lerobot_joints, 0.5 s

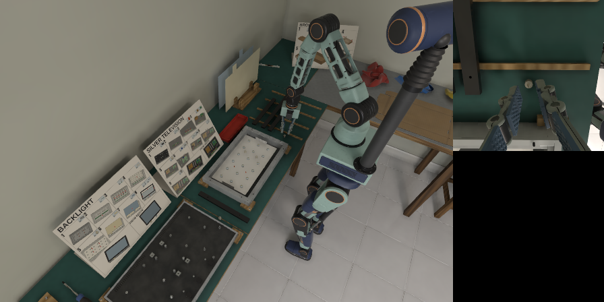R joints 21 43 0 132 -1 5 55, 347 -117 47, 0 0 -100, -96 -27 0, 24. Torso joints 445. Base. Camera 15 1049 1226, 34 -55 -76, -84 -54 0
{"j1.pos": 20.6, "j2.pos": 42.6, "j3.pos": 0.2, "j4.pos": 131.8, "j5.pos": -0.9, "j6.pos": 5.4, "j7.pos": 55.0, "grip.pos": 17, "t1.pos": 445.3, "forward.pos": 0.0, "left.pos": 0.0, "turn_left.pos": 0.0}

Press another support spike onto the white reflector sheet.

{"j1.pos": 20.4, "j2.pos": 47.8, "j3.pos": 0.1, "j4.pos": 130.2, "j5.pos": -0.6, "j6.pos": 1.9, "j7.pos": 54.9, "grip.pos": 17, "t1.pos": 445.4, "forward.pos": 0.0, "left.pos": -0.2, "turn_left.pos": 0.0}
